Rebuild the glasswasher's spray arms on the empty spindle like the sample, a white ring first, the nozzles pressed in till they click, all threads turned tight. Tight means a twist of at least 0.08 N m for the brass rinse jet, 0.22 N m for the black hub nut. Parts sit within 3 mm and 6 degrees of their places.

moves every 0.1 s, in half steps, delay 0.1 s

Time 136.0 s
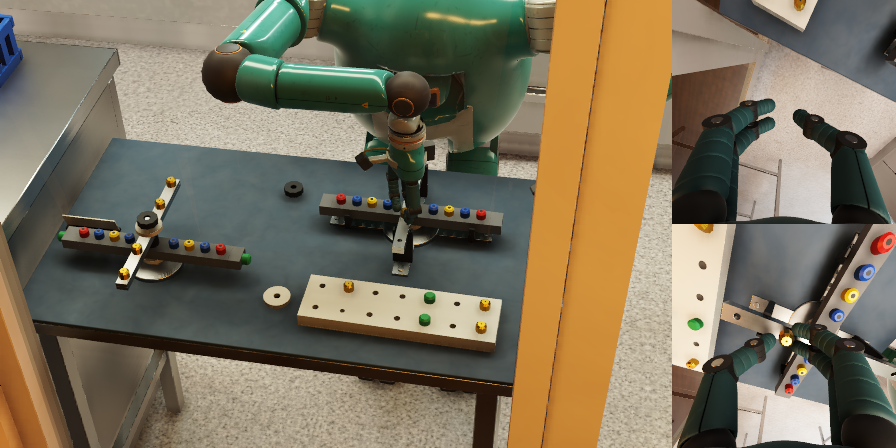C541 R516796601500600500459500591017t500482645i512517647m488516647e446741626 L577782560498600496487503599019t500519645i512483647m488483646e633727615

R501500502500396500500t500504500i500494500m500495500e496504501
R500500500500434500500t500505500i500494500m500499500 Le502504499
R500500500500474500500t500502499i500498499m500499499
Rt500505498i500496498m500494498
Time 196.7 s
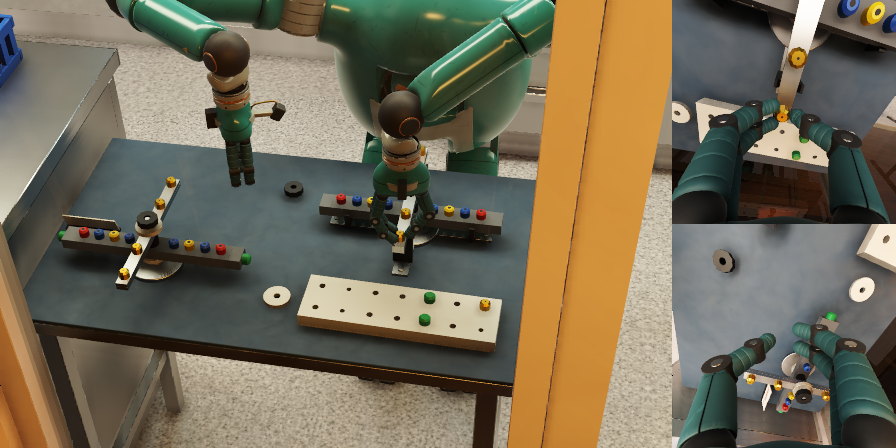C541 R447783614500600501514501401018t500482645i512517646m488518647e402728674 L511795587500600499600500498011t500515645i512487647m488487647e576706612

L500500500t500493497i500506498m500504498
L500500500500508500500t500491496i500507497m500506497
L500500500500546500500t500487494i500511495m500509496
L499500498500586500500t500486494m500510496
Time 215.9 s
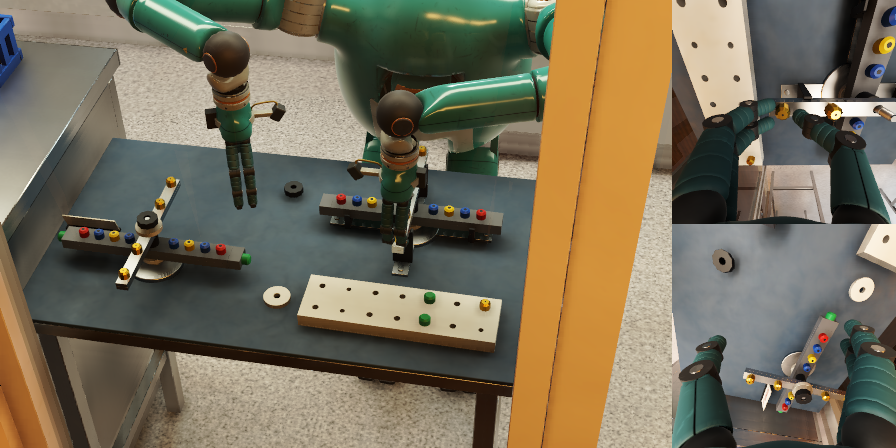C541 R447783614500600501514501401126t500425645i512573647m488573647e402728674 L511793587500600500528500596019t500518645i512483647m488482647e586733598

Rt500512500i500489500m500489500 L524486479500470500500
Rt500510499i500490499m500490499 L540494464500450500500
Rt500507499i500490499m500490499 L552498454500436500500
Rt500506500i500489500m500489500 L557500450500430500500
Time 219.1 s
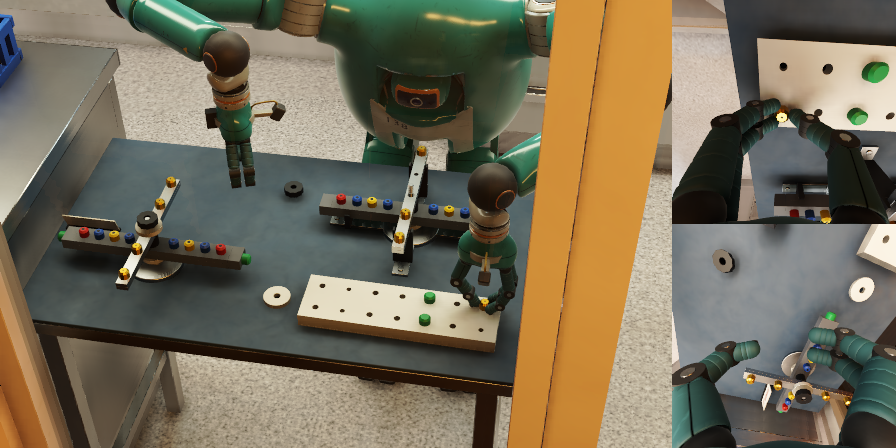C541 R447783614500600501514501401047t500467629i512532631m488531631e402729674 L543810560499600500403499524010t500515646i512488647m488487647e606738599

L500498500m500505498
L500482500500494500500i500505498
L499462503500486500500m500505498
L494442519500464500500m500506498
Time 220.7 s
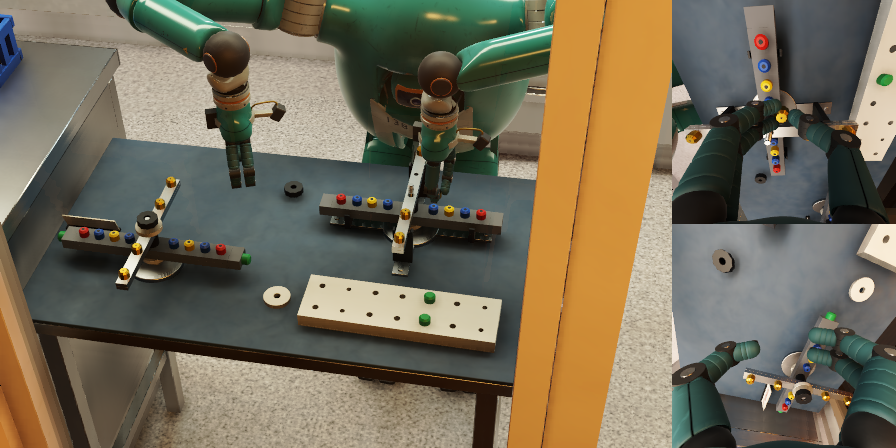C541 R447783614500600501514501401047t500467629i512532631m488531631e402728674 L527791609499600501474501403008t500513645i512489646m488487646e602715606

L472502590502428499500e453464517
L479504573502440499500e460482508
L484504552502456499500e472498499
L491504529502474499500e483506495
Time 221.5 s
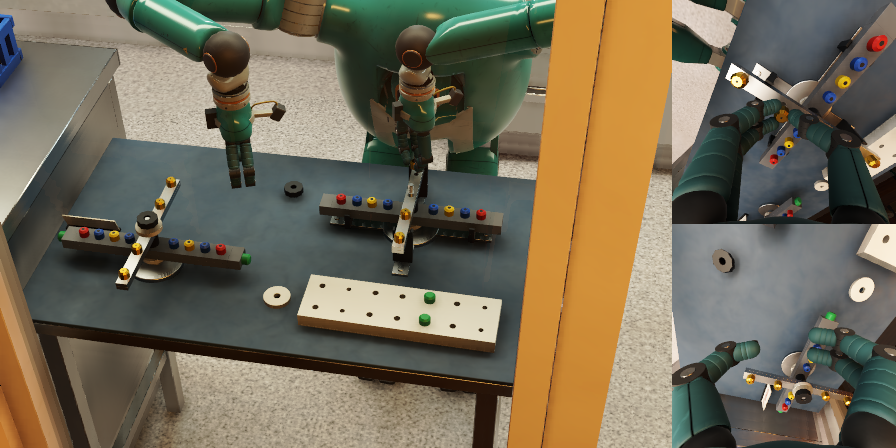C541 R447783614500600501514501401047t500467629i512532631m488531631e402728674 L521792629500600502529502404008t500513645i512489646m488487646e590709609

L500500500
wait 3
L502508499499500503500
L504514499
L504516499
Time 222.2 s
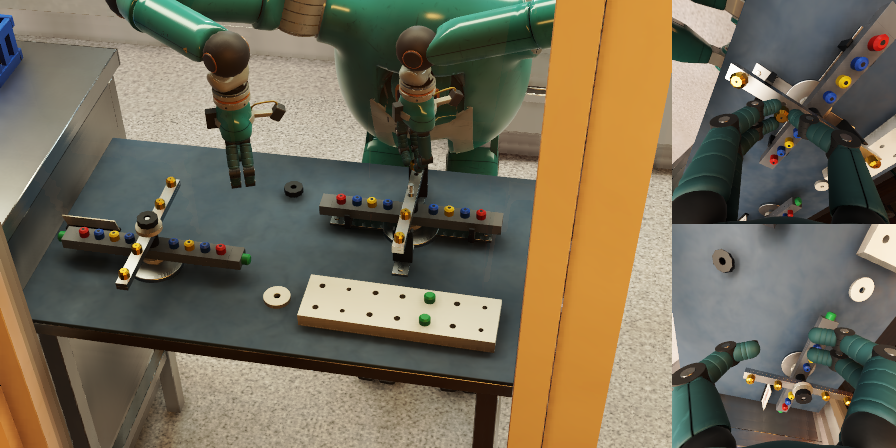C541 R447783614500600501514501401047t500467629i512532631m488531631e402728674 L521793629499600502529502404008t500513645i512489646m488487646e590709608

L500514500498508501500
L498508501498544501500
L497502499500582500500
L497502499500600500500e499524485
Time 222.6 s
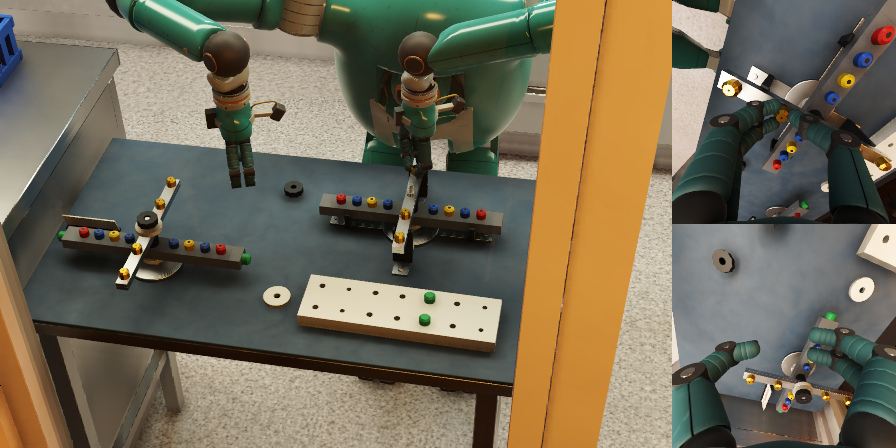C541 R447783614500600501514501401047t500467629i512532631m488531631e402728674 L521795629499600501508501400007t500513645i512489646m488488646e590713606

L498502501500600500500
L498502501499578498500
L500502500500552500500
L500502500500538500500
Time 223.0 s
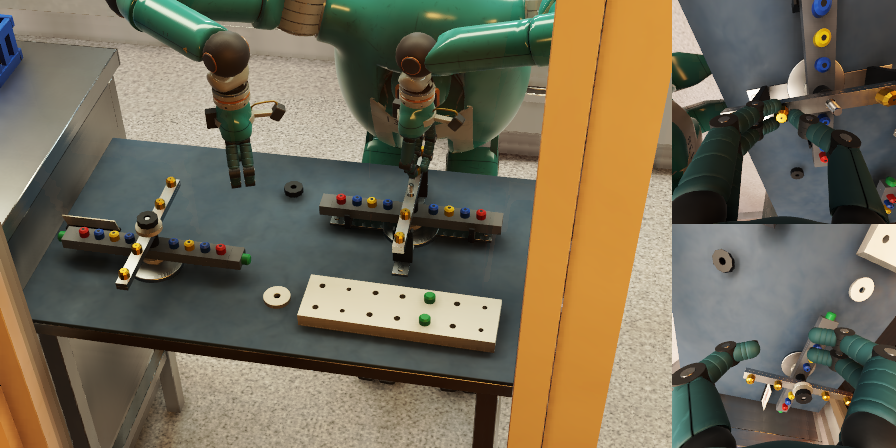C541 R447783614500600501514501401047t500467629i512532631m488531631e402728674 L521796629500600502448502415007t500513645i512489646m488488646e590717604

L500502500500536500500
L500502500498534501500
L500502500498538501500e498500501
L500502500499564498500
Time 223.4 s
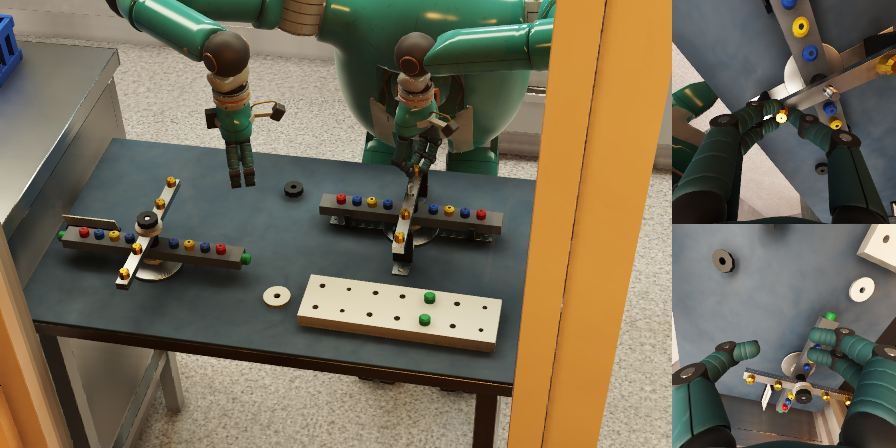C541 R447783614500600501514501401047t500467629i512532631m488531631e402728674 L521796629500600501427501432007t500513645i512489646m488488646e590718604

L500502500499590498500
L500502500500604500500
L501502502500608500500e497518492
L501502502499606498500
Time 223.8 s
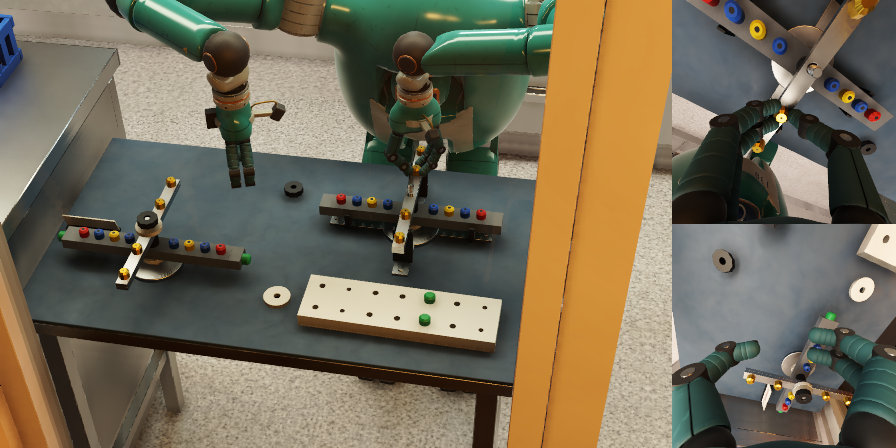C541 R447783614500600501514501401047t500467629i512532631m488531631e402728674 L521796630501600501402501481007t500513645i512489646m488488646e589722602

L500502500497606499500
L500502500500606500500
L500502500500606500500e500518494
L500502500500606500500
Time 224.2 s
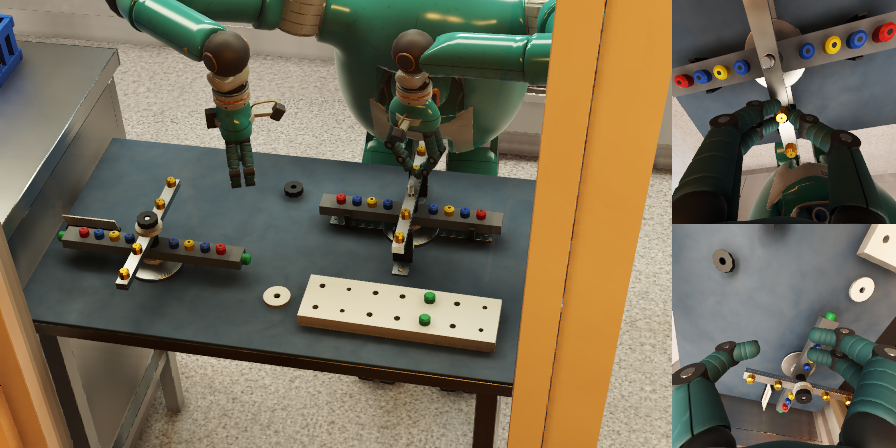C541 R447783614500600501514501401047t500467629i512532631m488531631e402728674 L521796630501600499423501564007t500513645i512489646m488488646e588727600

L500502500498606501500
L502502499500606500500
L501502497500606500500e503514497
L501502497500606500500
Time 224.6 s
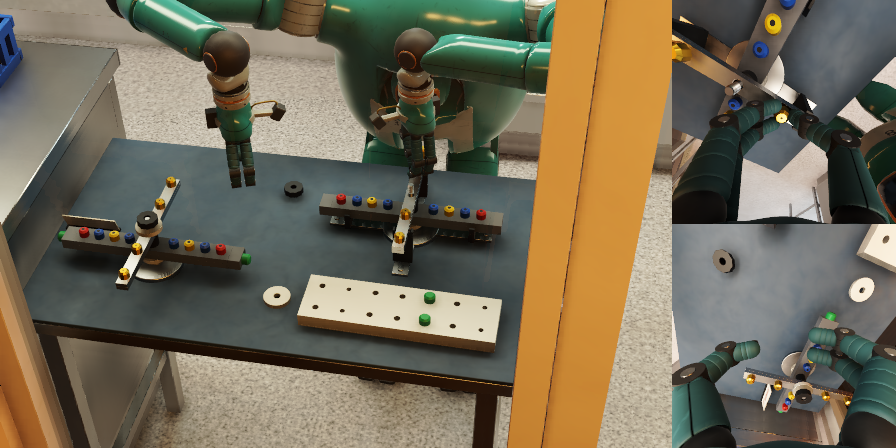C541 R447783614500600501514501401047t500467629i512532631m488531631e402729674 L521796631500600498490502600007t500513645i512489646m488488646e589731599

L501502497498602501500
L499502498498578501500
L499502498500552500500
L499502498500538500500
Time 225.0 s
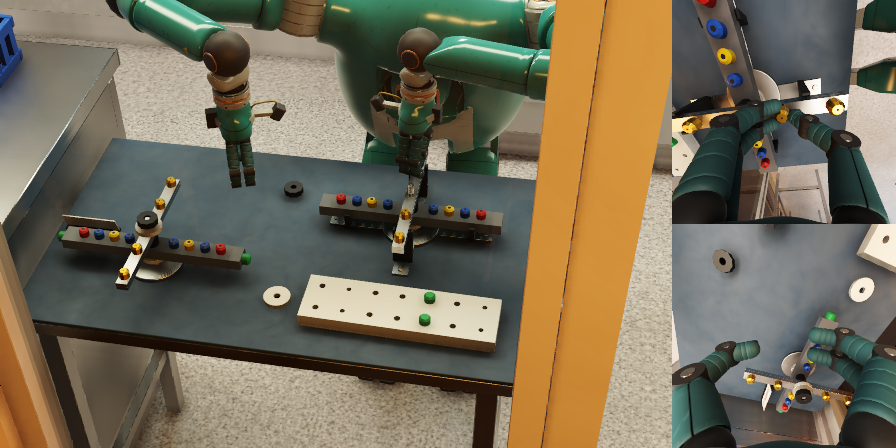C541 R447783614500600501514501401047t500467629i512532631m488531631e402729674 L522796631499600498552503586007t500513645i512489646m488488646e590734598

L499502498500534500500
L499502498500534500500e502502499
L499502498500540500500
L499502496500564500500
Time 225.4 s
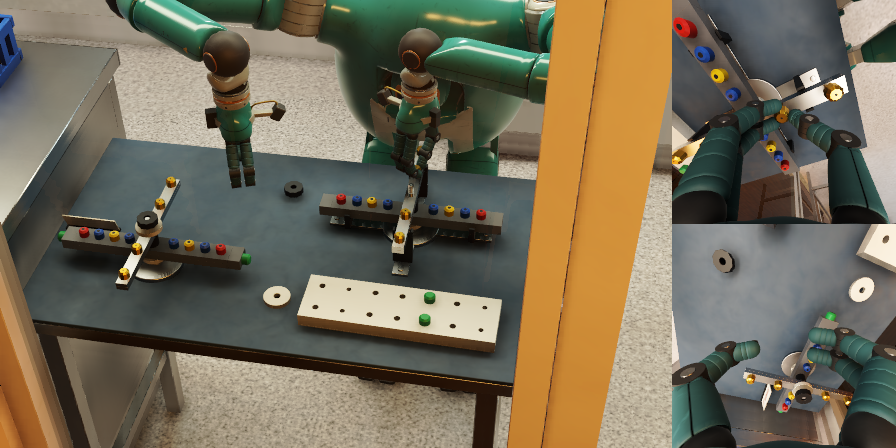C541 R447783614500600501514501401047t500467629i512532631m488531631e402728674 L522796630498600498572502569007t500513645i512489646m488488646e590735597

L499502496500590500500t500493498i500504499m500506498
L499502496498604501500t500498499i500502499m500502499e503516497
L499502496498598501500t500501500i500499500m500499500
L499502498500564500500t500502500i500498500m500498500
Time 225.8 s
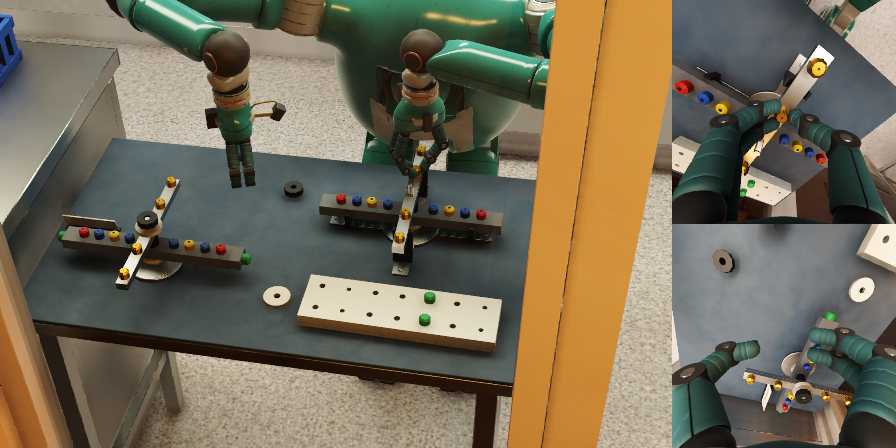C541 R447783614500600501514501401047t500467629i512532631m488531631e402728674 L522796630497600499599503511009t500514645i512489646m488488646e591739597

L499502498500522500500t500502500i500497500m500497500
L500500500500488500500
L500500500500470500500
L500500500500464500500
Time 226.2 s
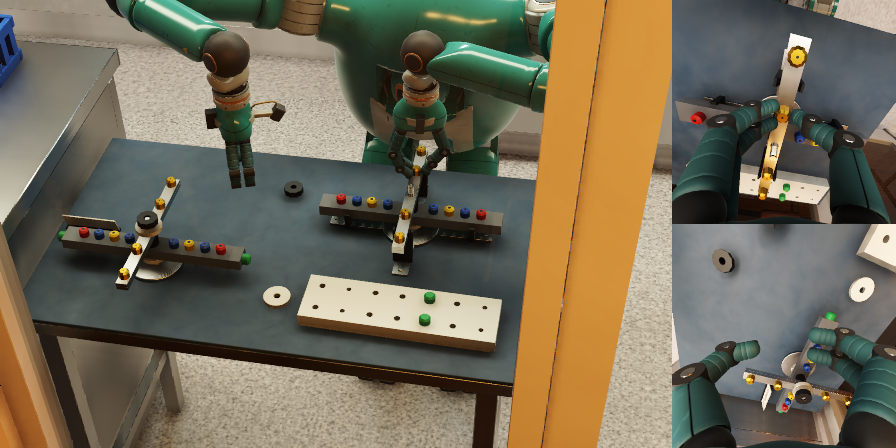C541 R447783614500600501514501401047t500467629i512532631m488531631e402728674 L522796630497600500600503499014t500516645i512486646m488485646e591740597

L498500501500464500500i500498500m500499500
L498500501500464500500e497486503
L501500502500458500500
L501498502500432500500
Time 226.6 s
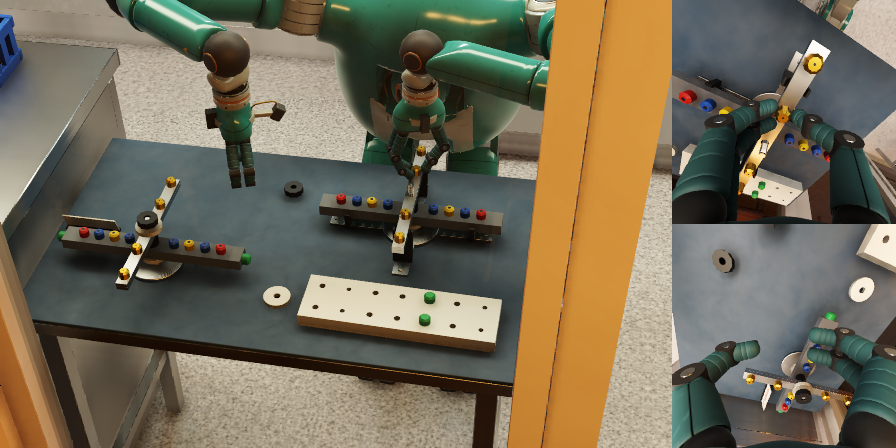C541 R447783614500600501514501401047t500467629i512532631m488531631e402729674 L522796630498600499596503526015t500517645i512485646m488484646e591737597

L498498501502410499500
L498500501502424499500e497484503
L498500501500446500500t500501500
L500500500500460500500
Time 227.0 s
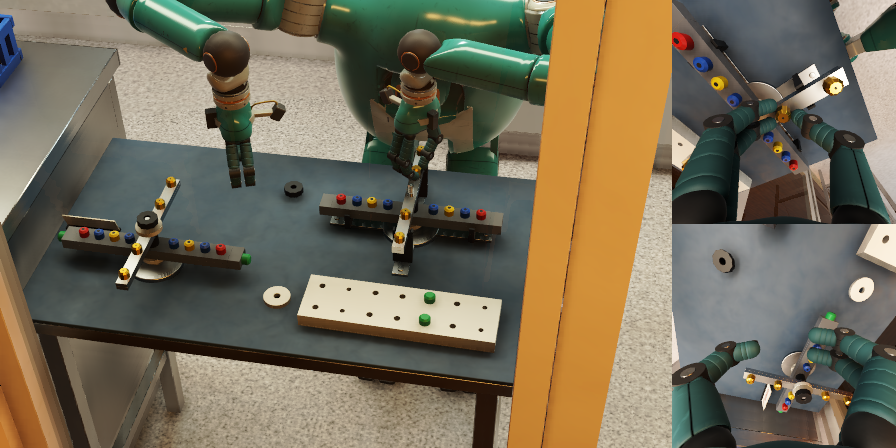C541 R447783614500600501514501401047t500467629i512532631m488531631e402728674 L521796630499600499569502572016t500517645i512484646m488484646e590734598

L500500500500464500500
L500500500500464500500
L498500501500460500500
L498500501501434502500e499484504
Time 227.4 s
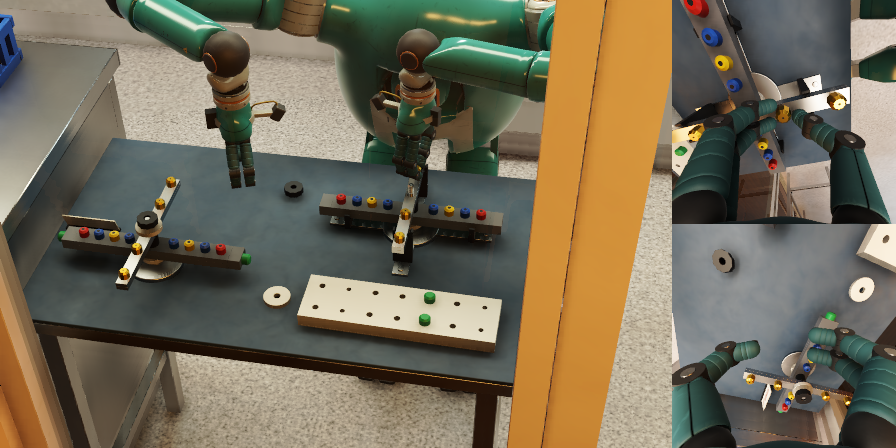C541 R447783614500600501514501401047t500467629i512532631m488531631e402728674 L521796630499600498546502589016t500517645i512484646m488484646e589734598

L498500501501406502500m500499500
L500500500500392500500
L499500498500390500500i500499500e498478507
L497498499501390502500
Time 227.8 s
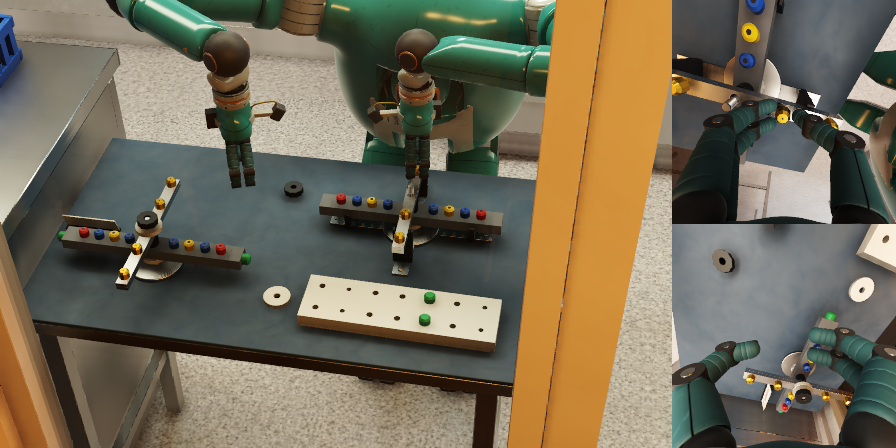C541 R447783614500600501514501401047t500467629i512532631m488531631e402728674 L521796630500600498480502598017t500517645i512484646m488484646e589729599

L497498499501388502500
L499498498501388502500e501478508
L499500498501388502500
L499500498501390502500
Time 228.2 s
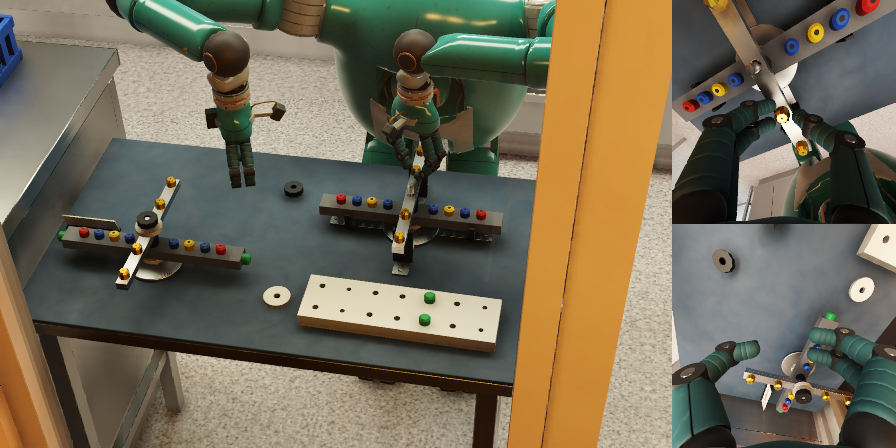C541 R447783614500600501514501401047t500467629i512532631m488531631e402728674 L521795630500600499415501553017t500517645i512483646m488483646e589725601

L499500498500390500500e501476508
L499500498500388500500
L502500499501388502500e502474512
L502500499501390502500
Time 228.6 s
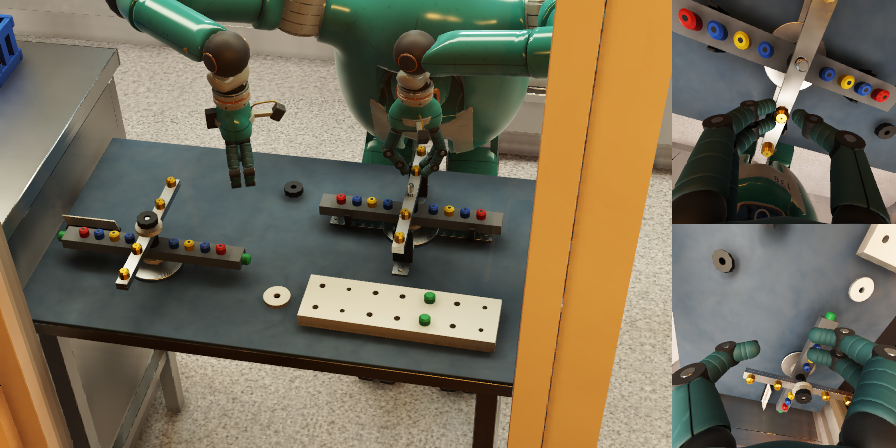C541 R447783614500600501514501401047t500467629i512532631m488531631e402728674 L521796630500600500403500474017t500517645i512483646m488483646e589720603

L501498497500388500500
L501498497500388500500e500472513
L502500499501390502500
L503500501501390502500
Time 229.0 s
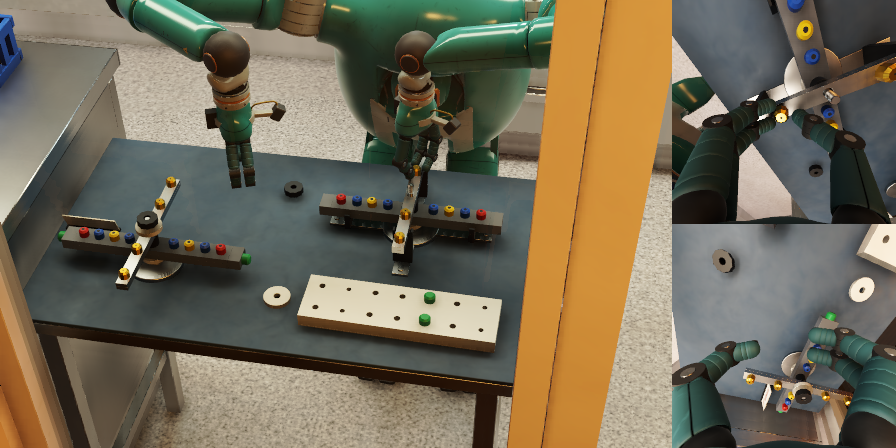C541 R447783614500600501514501401047t500467629i512532631m488531631e402728674 L521795629500600500453500412017t500517645i512483646m488483646e590715605

L503500501500388500500e497472516
L502500499500390500500
L500500500500390500500t500496500i500503500m500503500e494468519
L501500502500388500500i500504500m500504500
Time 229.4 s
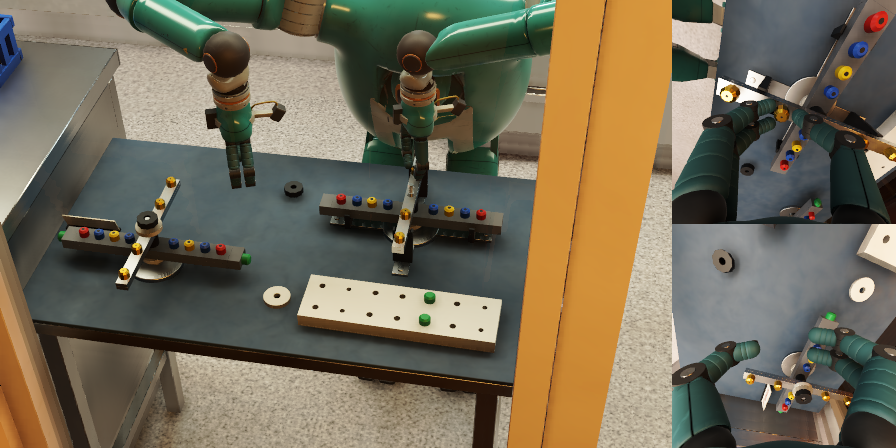C541 R447783614500600501514501401047t500467629i512532631m488531631e402728674 L522796629499600499532500405017t500517645i512483646m488483646e589709609

L501498502500394500500t500496500i500504500
L501500502500434500500t500501500i500504500m500504500
L500500500500476500500t500501500i500499500m500504500
Lm500501500
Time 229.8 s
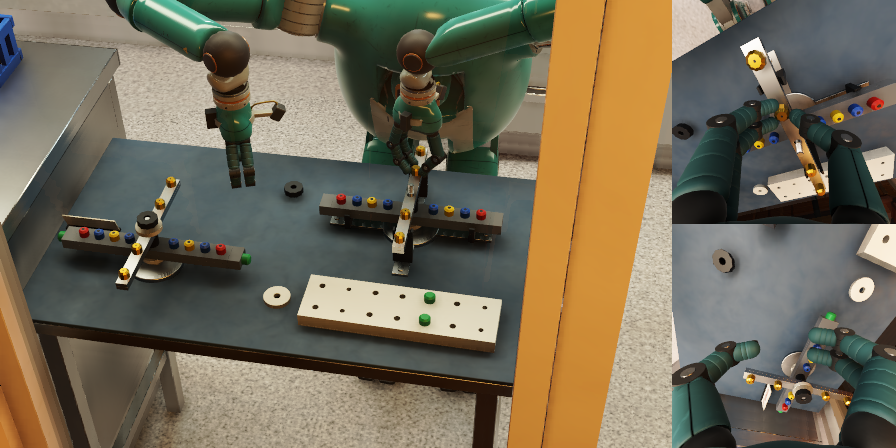C541 R447783614500600501514501401047t500467629i512532631m488531631e402728674 L522795629500600499580500440011t500515646i512487647m488487646e588705611

Lt500495499i500503499m500502499
L502500499500508500500t500491497i500506498m500504498
L500500500500546500500t500490496i500508497m500506497
L500500500500586500500t500489495i500510496m500508496e506520487
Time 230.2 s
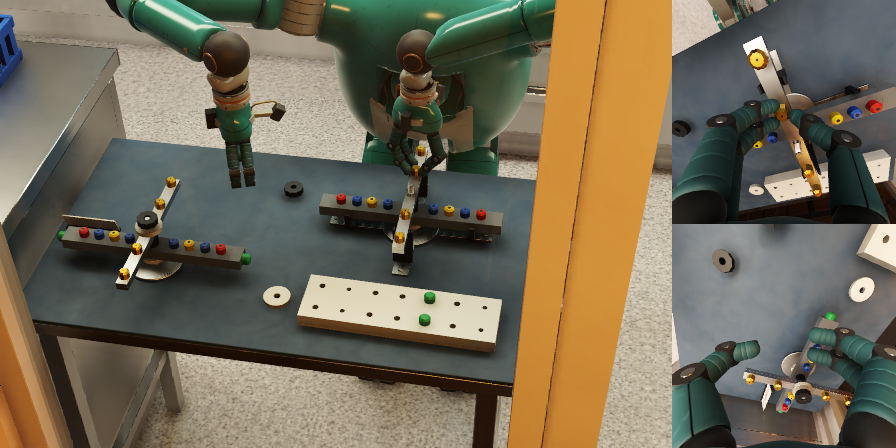C541 R447783614500600501514501401047t500467629i512532631m488531631e402728674 L522795629500600499576500436009t500513645i512487646m488488646e588706610

L499500498500608500500t500487494i500511496m500509496
L497500499500610500500t500486494i500512496m500510496
L497498499500612500500t500485493i500513495m500510496
L497498499500612500500t500484492i500514494m500511495e502524487
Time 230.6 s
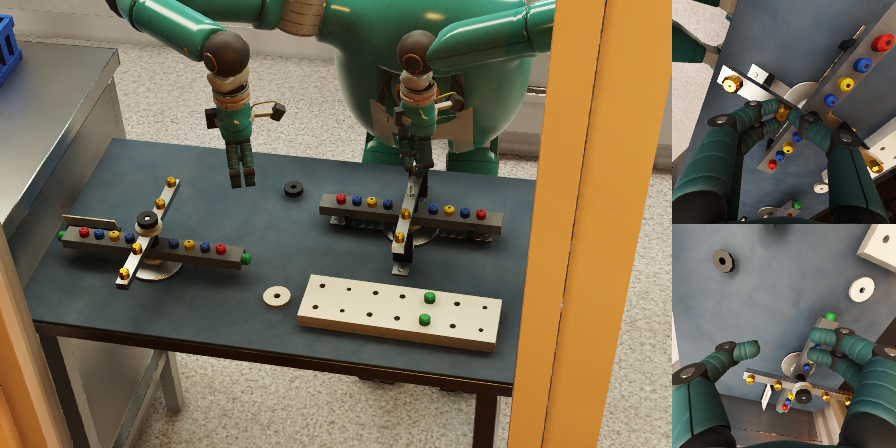C541 R447783614500600501514501401047t500467629i512532631m488531631e402728674 L521795629499600500510500400007t500512645i512488646m488489645e589713606

L498500501499612498500m500512495
L498500501497612499500t500482491i500516493m500514494
L498500501500610500500t500481490i500517493
L498500501500610500500e502524489
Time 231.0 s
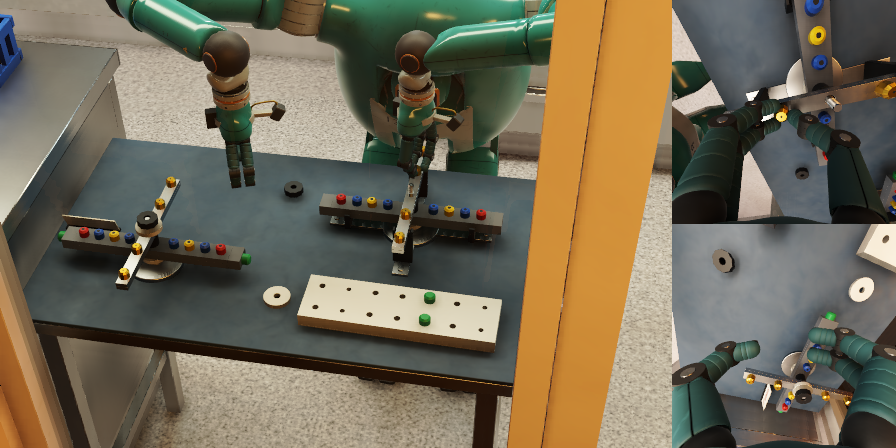C541 R447783614500600501514501401047t500467629i512532631m488531631e402728674 L521795629500600499433499425006t500512644i512488646m488490645e590718603

L498500501500612500500m500514494
L501498502500612500500e502516493
L501500502500612500500
L500500500498612501500
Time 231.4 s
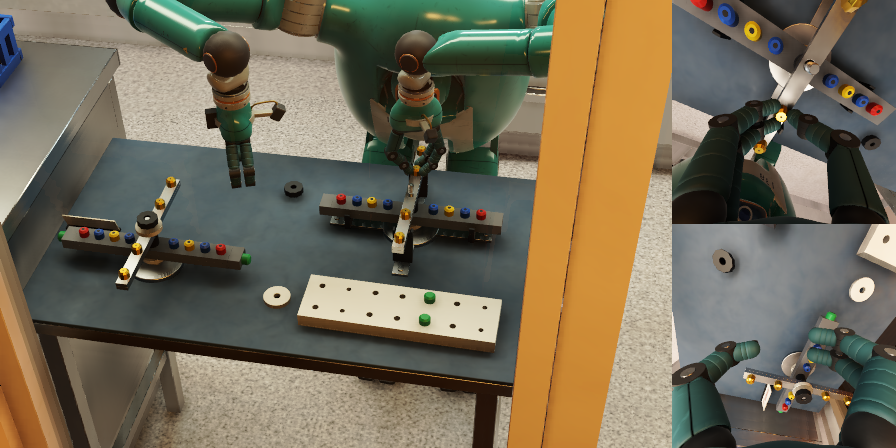C541 R447783614500600501514501401047t500467629i512532631m488531631e402728674 L521795630499600500400499497006t500512644i512488646m488490645e590722602

L500500500500612500500
L500500500499610498500e499520492
L500500500497612499500
L500500500498612501500
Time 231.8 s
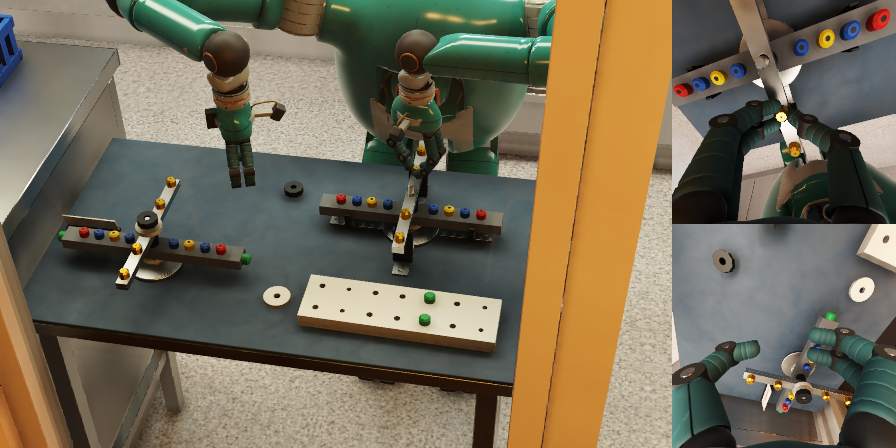C541 R447783614500600501514501401047t500467629i512532631m488531631e402728674 L521795630500600500430500571006t500512644i512489646m488490645e589728600

L501500497500612500500e502518495
L501500497500612500500
L501498497499610498500
L501500497499612498500e500520494
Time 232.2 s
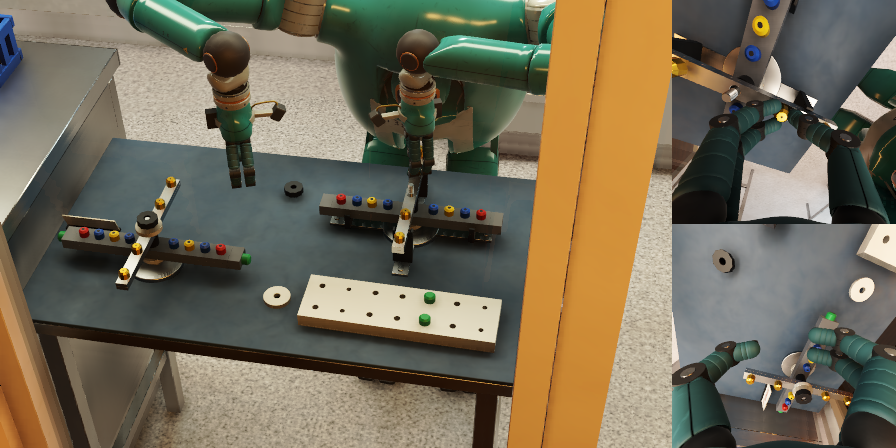C541 R447783614500600501514501401047t500467629i512532631m488531631e402728674 L521796631499600500505500600006t500512644i512489646m488490645e590732598

L501500496500612500500
L501500496500610500500
L501500496500610500500e501514497
L499498496500610500500t500485493i500512495m500510496
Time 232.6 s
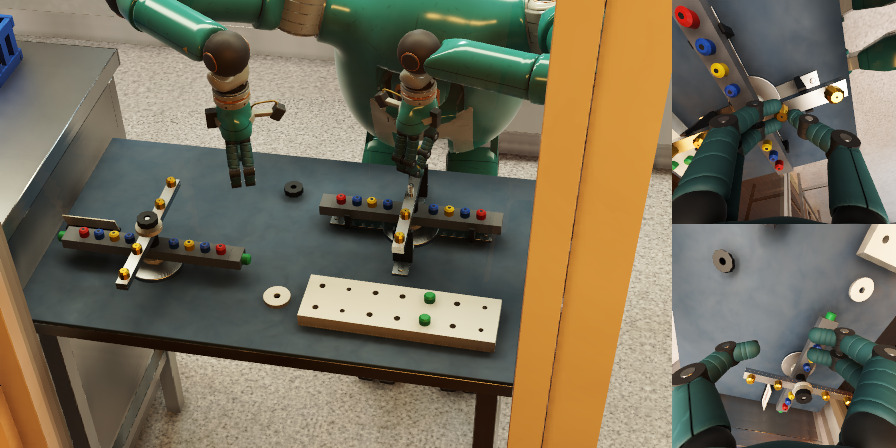C541 R447783614500600501514501401047t500467629i512532631m488531631e402729674 L522796630499600500576500565006t500512644i512489646m488490645e590737597

L499498496498612501500t500495498i500504499m500503499
L499500496498606501500t500501500i500499500m500499500
L499500498499568498500t500502500i500498500m500498500
L499500498499518498500t500502500i500498500m500497500e497498499
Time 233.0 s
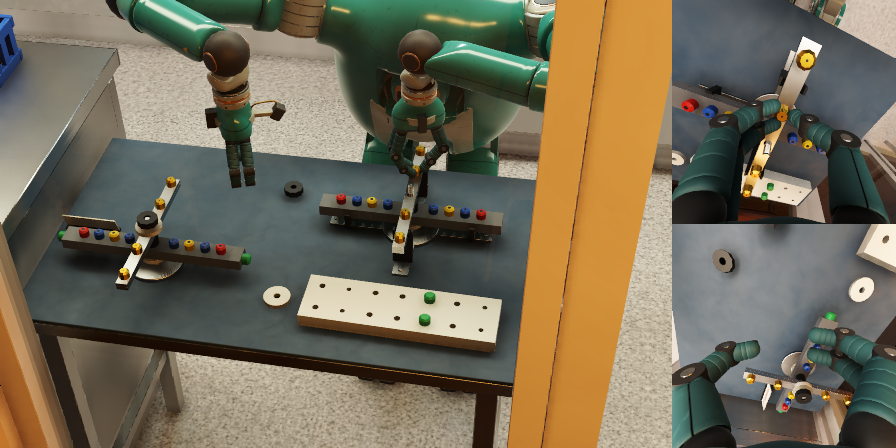C541 R447783614500600501514501401047t500467629i512532631m488531631e402729674 L522795630499600500600501495009t500514645i512487646m488489646e590741596

L500500500500458500500m500498500
L501500502501412502500i500500499e504478505
L501502502501394502500
L499500503500390500500
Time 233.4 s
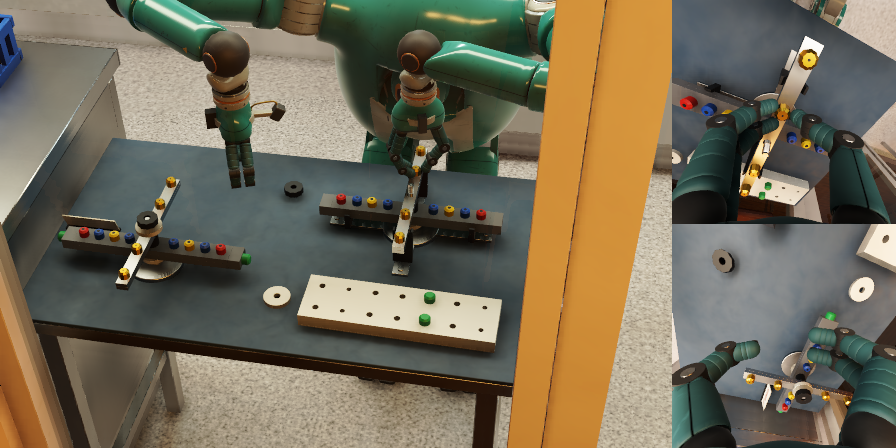C541 R447783614500600501514501401047t500467629i512532631m488531631e402728674 L522795630499600500595501532012t500516645i512486646m488487646e590737597

L499500503500388500500e499478504
L499500503500388500500t500499499
L498500501501388502500
L498500501501388502500e502478506
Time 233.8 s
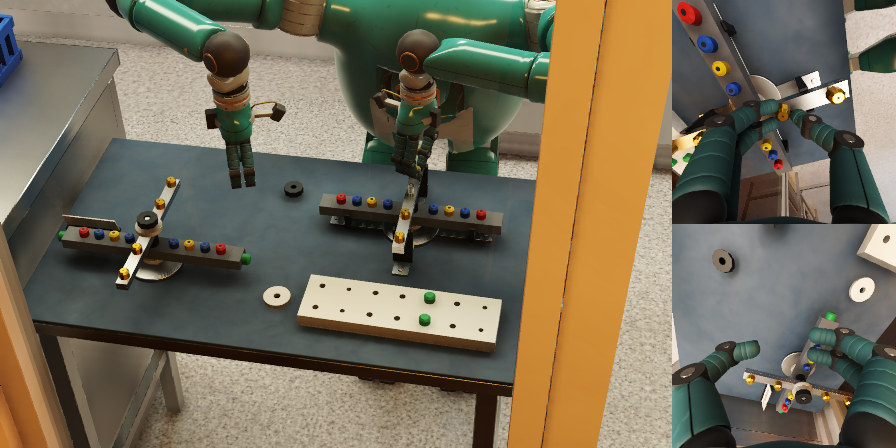C541 R447783614500600501514501401047t500467629i512532631m488531631e402728674 L521796630500600499542501591012t500516645i512486646m488487646e590733598

L498500501501388502500
L497498499500388500500
L497500499500390500500e500476506
L497500499501388502500
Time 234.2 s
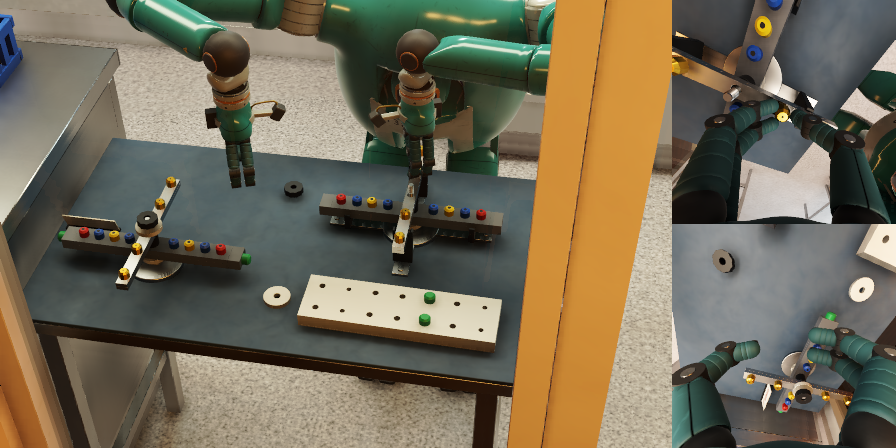C541 R447783614500600501514501401047t500467629i512532631m488531631e402728674 L521795630500600500463500593012t500516644i512486646m488487646e589729599

L499500498501388502500
L499500498500390500500e500480506
L499500498500390500500
L499500498501390502500e500476511
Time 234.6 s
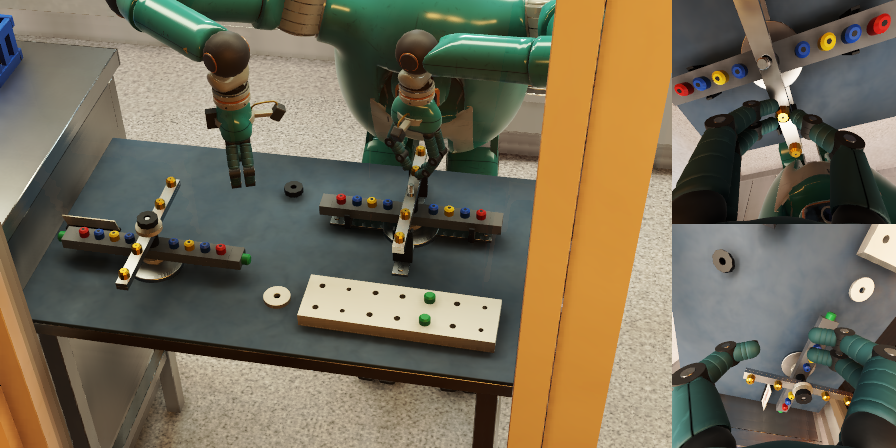C541 R447783614500600501514501401047t500467629i512532631m488531631e402728674 L521796630499600500411500545013t500516644i512486646m488486646e590725600

L499500498501388502500m500501499
L499500498500388500500e500472511
L501500497502388499500
L502500499501390502500
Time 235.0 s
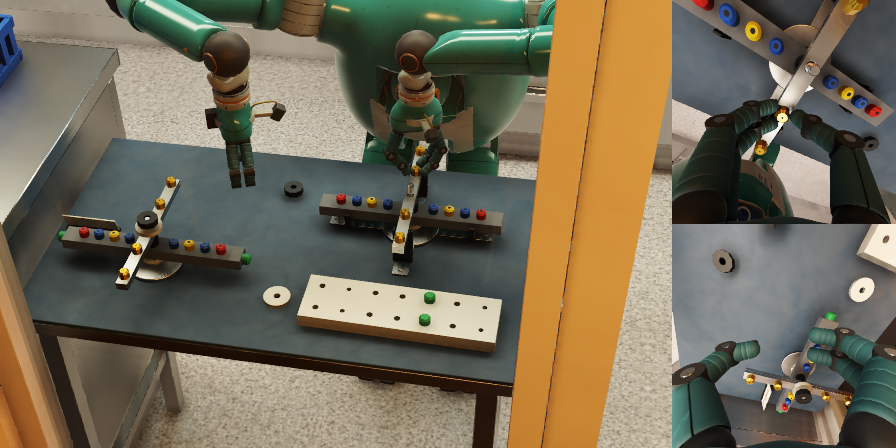C541 R447783614500600501514501401047t500467629i512532631m488531631e402728674 L521796629500600499410499457012t500515644i512486646m488486645e589719603

L502500499501390502500e500476513
L502500499500388500500m500502499
L501498497500388500500
L499500498500390500500e496472514
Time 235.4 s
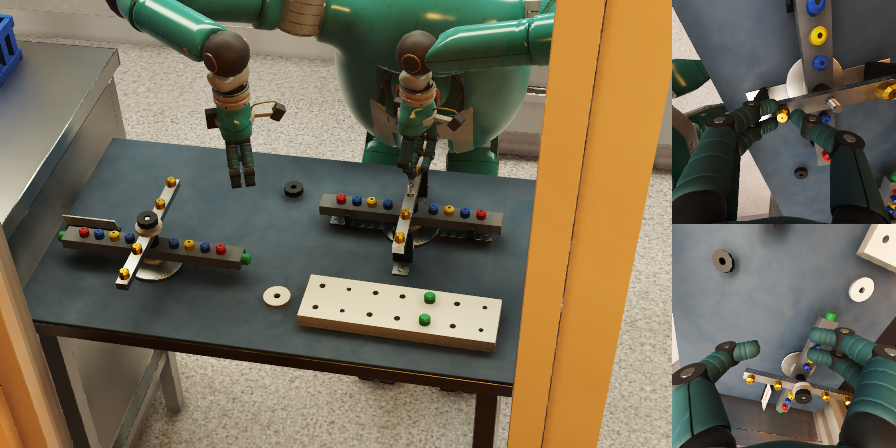C541 R447783614500600501514501401047t500467629i512532631m488531631e402728674 L521796629499600499470499405012t500515644i512486646m488486645e589714606

L502500499500388500500m500502500
L503500501501388502500t500499501i500498501m500498501
L503500501501390502500t500498501m500497501e498472518
L502500499502396499500m500497501
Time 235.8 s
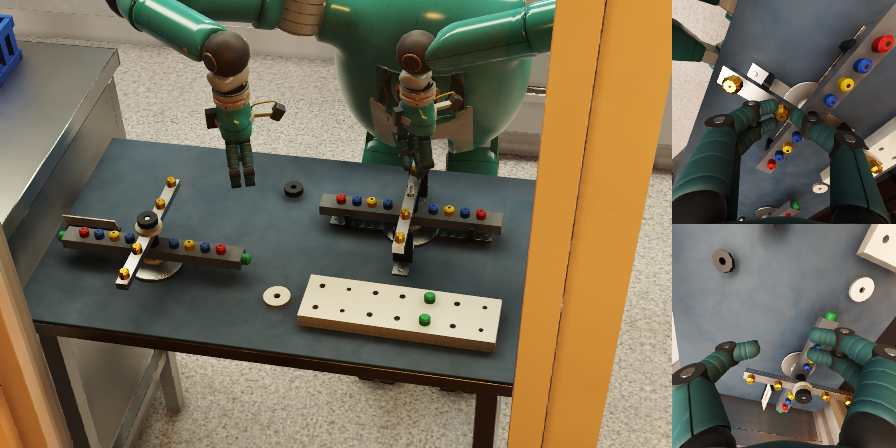C541 R447783614500600501514501401047t500467629i512532631m488531631e402728674 L522796629499600499549500413013t500515645i512485646m488485646e589708609

L501500502502434499500t500496501
L501500502500476500500t500496500
L500500500t500496498i500503499m500503499
Lt500489494i500510497m500509497
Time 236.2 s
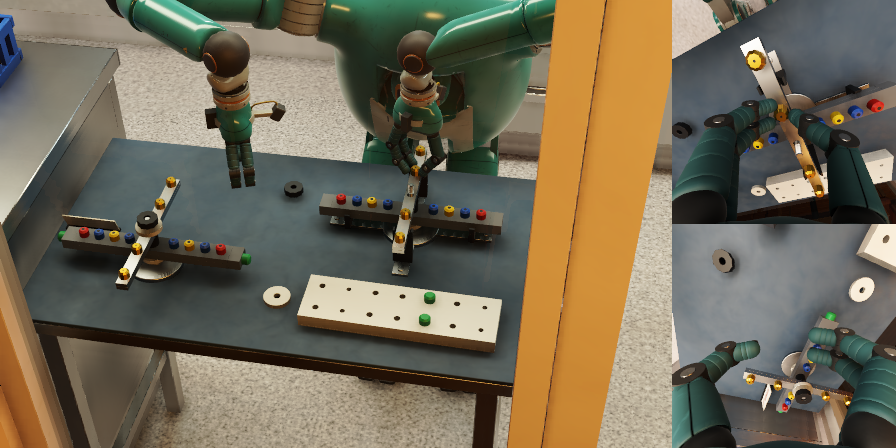C541 R447783614500600501514501401047t500467629i512532631m488531631e402728674 L522796629500600499579500438012t500513646i512484647m488484646e588706611

L498500501500508500500t500486493i500513496m500512496
L498500501500546500500t500486493
L497500499500586500500t500485493i500511496m500510497e506520487
L497500499500606500500t500486494i500510496m500509497
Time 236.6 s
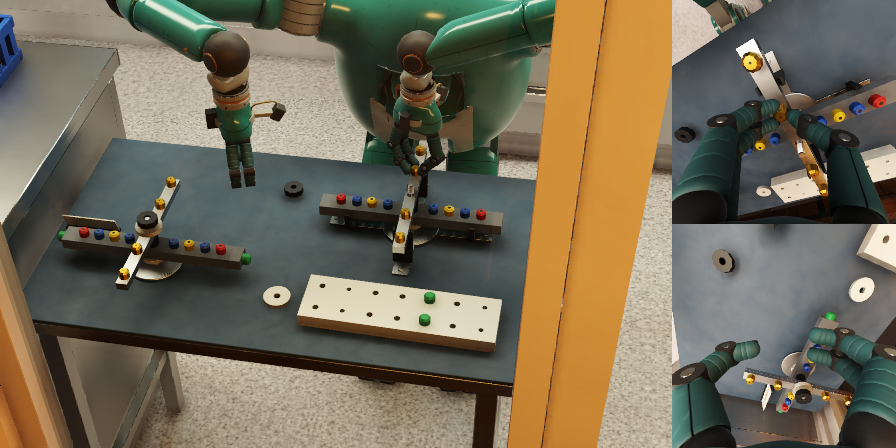C541 R447783614500600501514501401047t500467629i512532631m488531631e402728674 L522796629500600499570500428007t500511645i512487646m488487645e588707610

L497498499500610500500
L498500501500612500500
L498500501500612500500e502522487
L498500501498610501500t500484492i500512495m500511496
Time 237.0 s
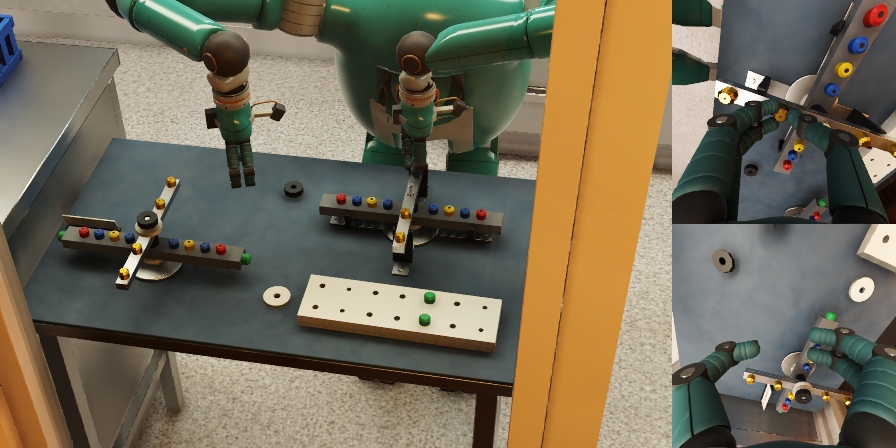C541 R447783614500600501514501401047t500467629i512532631m488531631e402728674 L521796629499600500487500401007t500511645i512487646m488487646e589714605

L498500501498612501500t500486493i500511496m500510496
L500500500499612498500t500487494i500510496m500509497
L500500500499610498500t500485492i500512495m500511495e499518492
L499500503500612500500t500487494i500510496m500509497
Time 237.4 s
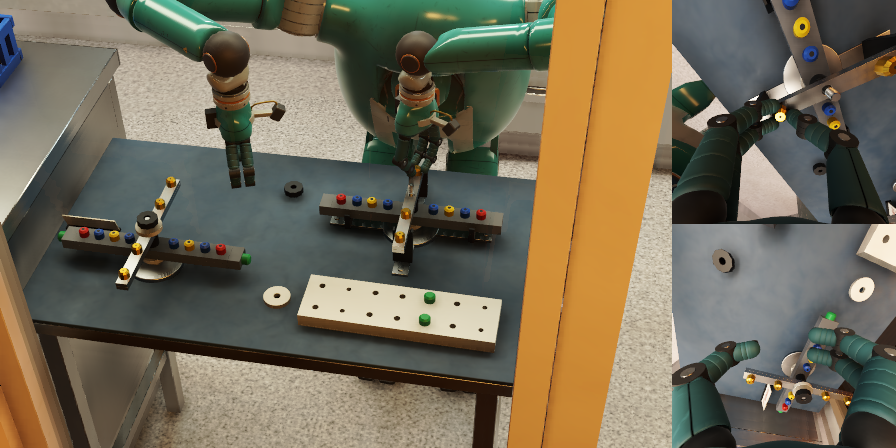C541 R447783614500600501514501401047t500467629i512532631m488531631e402728674 L521796629500600500419500441007t500511645i512487646m488487646e589719603

L501500502500612500500t500486493i500511495m500510496
L501500502500610500500t500487494i500510496m500509497
L501500502498610501500m500509496e499522492
L501500502497612499500t500485493i500512495m500511496
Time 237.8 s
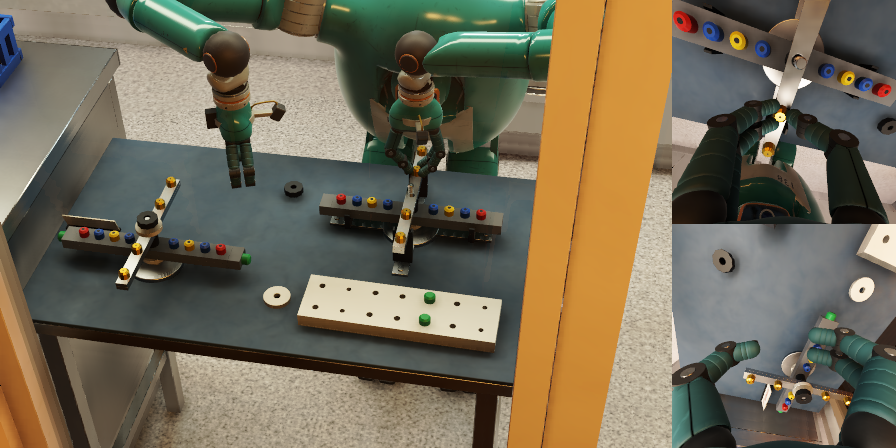C541 R447783614500600501514501401047t500467629i512532631m488531631e402728674 L521796630499600500402499519007t500511645i512487646m488487646e590725601

L502500499499612498500t500486494i500511496m500510496e500516494
L502500499500612500500t500484492i500513495m500512495
L501500497500610500500t500482491i500514494m500514494
L501500497500610500500t500481490i500514494
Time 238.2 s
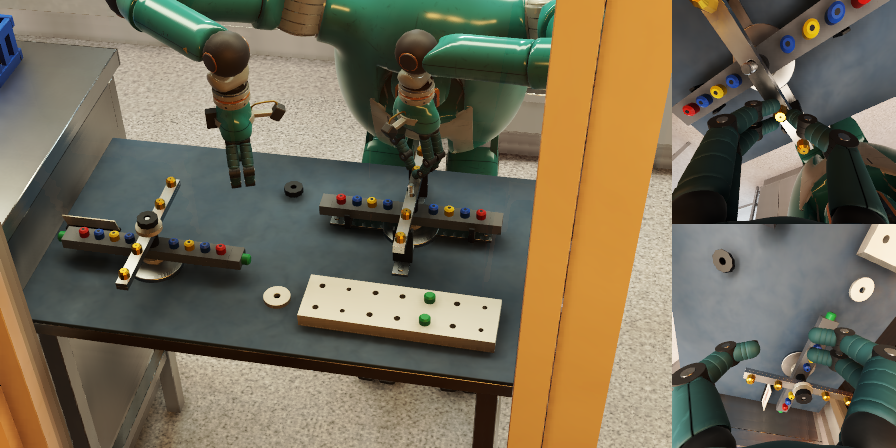C541 R447783614500600501514501401047t500467629i512532631m488531631e402728674 L521796631499600500447500585007t500511645i512488646m488487645e590729599

L501500497500612500500t500480490e502518495
L501500496498610501500
L501498496498612501500
L499498496498610501500e501516496
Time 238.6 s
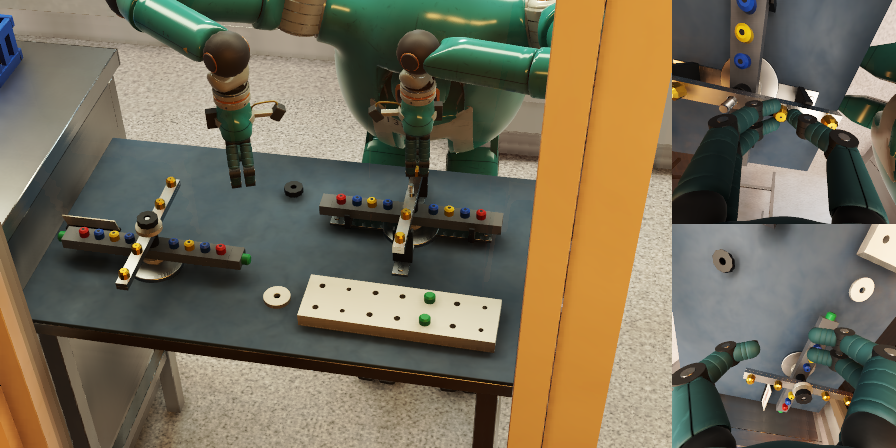C541 R447783614500600501514501401047t500467629i512532631m488531631e402728674 L522796631499600500525500597006t500511645i512488646m488488645e590734598

L498500494500610500500
L500500494499612498500
L500500494498610501500t500485493i500510496m500510496e499514498
L498500494498610501500t500495498i500504499m500503499
